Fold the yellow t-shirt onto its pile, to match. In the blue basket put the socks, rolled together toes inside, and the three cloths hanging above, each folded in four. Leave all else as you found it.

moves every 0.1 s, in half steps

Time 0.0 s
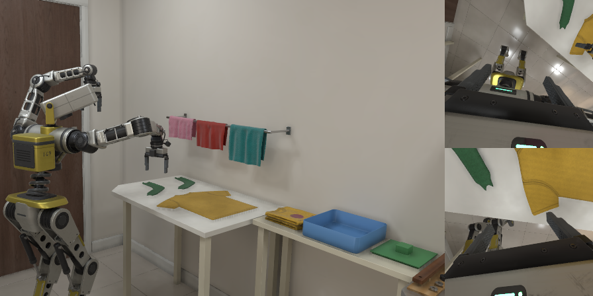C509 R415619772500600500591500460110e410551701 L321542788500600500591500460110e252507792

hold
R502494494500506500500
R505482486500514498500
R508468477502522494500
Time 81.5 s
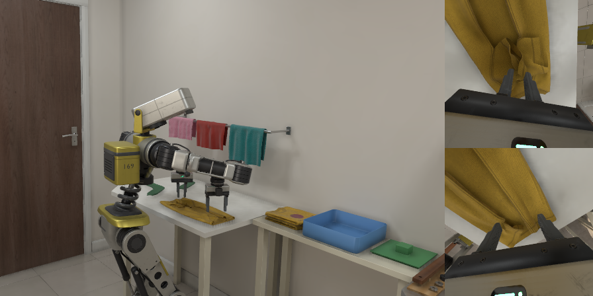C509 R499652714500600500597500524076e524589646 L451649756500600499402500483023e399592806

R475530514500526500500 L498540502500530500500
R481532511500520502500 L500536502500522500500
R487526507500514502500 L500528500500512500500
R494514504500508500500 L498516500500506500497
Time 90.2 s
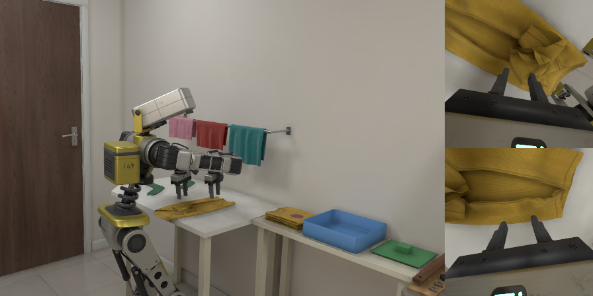C509 R496644750508599510554487583046e516586678 L455644741509599509445513418040e416597799

R506494424506532496500e531494434 L504494530506528496500
R505498428504528498500e525496438 L502496528506524498503
R504500440504522498500 L502498524504520498500
R503500454502516500500 L503500520504514498500
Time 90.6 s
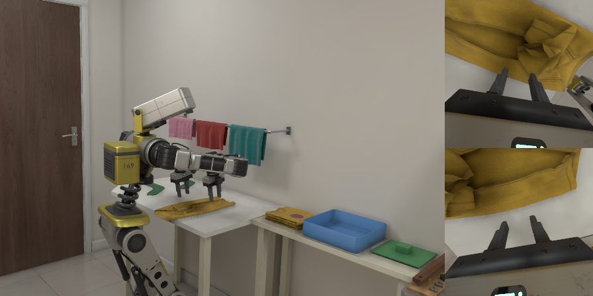C509 R497643736512598513568482571046e521585665 L455643747512599511432516429043e411594802

R502500474500510500500 L501502512502508498500
hold
L500500500
hold
B499500500
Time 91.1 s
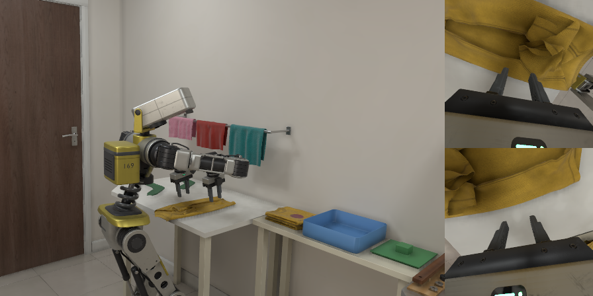C509 R497643734512598512570483569046e522586662 L455643748513598512430517431043e410593803

R500500500 B493500503
B481500508
B467500514
R496498498 B454499518
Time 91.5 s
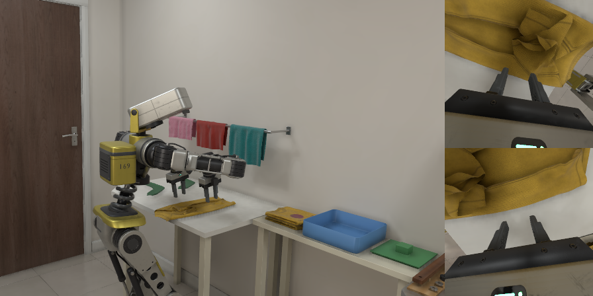C509 R491644732512599512569483571046e517586660 L448643745512599512432517429043e401593798

B445499522
B440499524
L498500500 B438499525
B438498525
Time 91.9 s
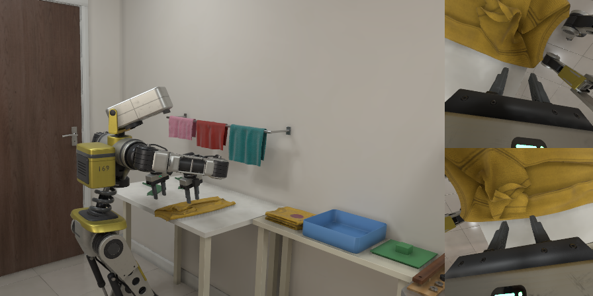C509 R467643722511599513564483575046e498586653 L424643733512598513437517424043e373593782

R500500500 B442498524
B450499520
B461500516
B474500511
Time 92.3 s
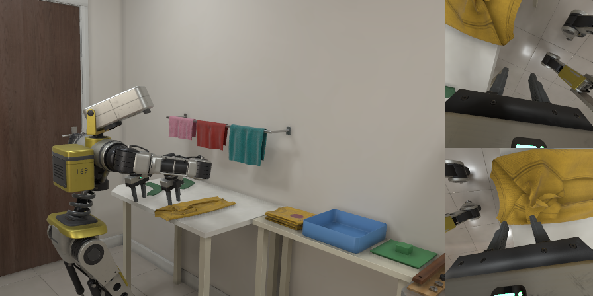C509 R446643712510598514559483579046e482586645 L403643720511598514442518421043e349593767

B487500506
hold
hold
hold
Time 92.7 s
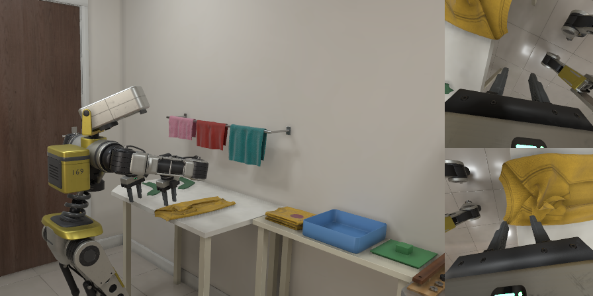C509 R444644711510598514558483580046e480586644 L400643718511598514443517420043e346593764

hold
hold
hold
R497500488506502494500 L506504500506502494500
R494500475513506489500 L512510501513502489500
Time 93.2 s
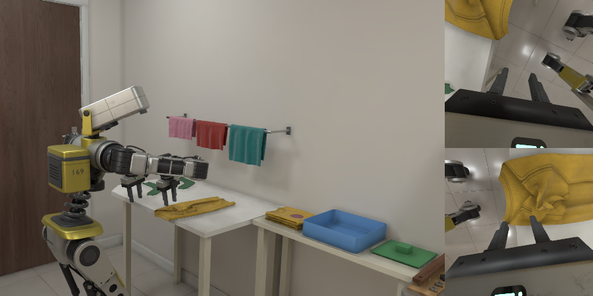C509 R443643710511598516558481579046e480586643 L400644718512598515442520421043e346594764

R493500463517508483500 L516516499519504483500
R491500457522510480503 L520518501524506480503
R489502457526510478500 L522518502526506478500
R491502463526512478500 L524518502526506478500
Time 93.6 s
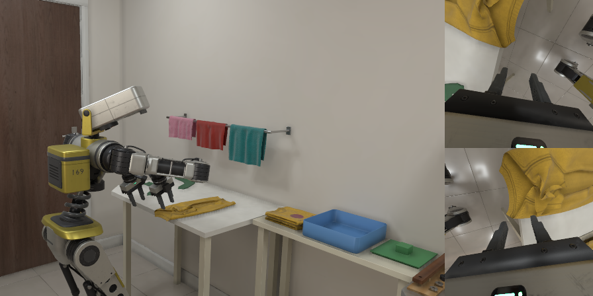C509 R442643701526592530559460570049e482587638 L404647719526592530444540428046e350597762

R492502469524512478500 L524518500526506478500
R492504477524510478500 L522518500528506478500
R493508483526508478500 L522516500528506478500
R495510492526504476500 L522516500526506478500
